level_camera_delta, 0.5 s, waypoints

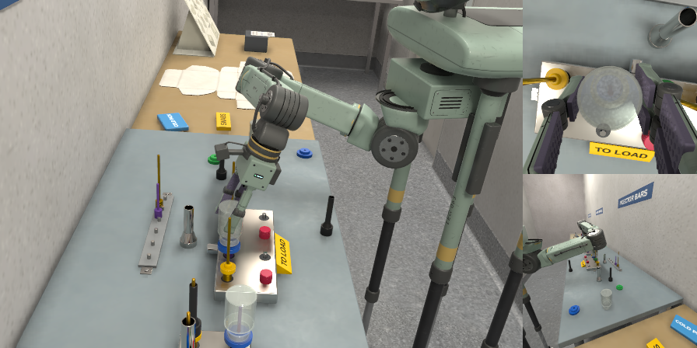R -18 593 921, -35 94 -6, -16 0 99, 49. Base. Camera 715, 3 47 88, 100 -7 0

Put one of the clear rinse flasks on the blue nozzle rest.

R500506500500500499510
